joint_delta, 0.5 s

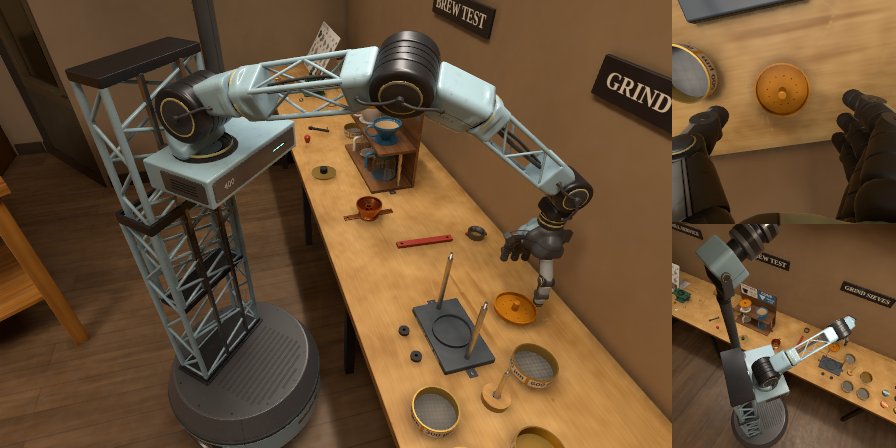R joints -5 70 25 64 -30 53 -87, 867 258 948, -2 -1 -100, -51 86 0, 135, tips 0 -80 176, 30 77 178, 0 77 178, -30 78 179. Torso joints 708. Base. Camera 782 -644 1738, -37 68 -63, 88 48 0

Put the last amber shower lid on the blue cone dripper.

R496528490487498475513501t500500500i500500500m500500500r500500500 B500500500
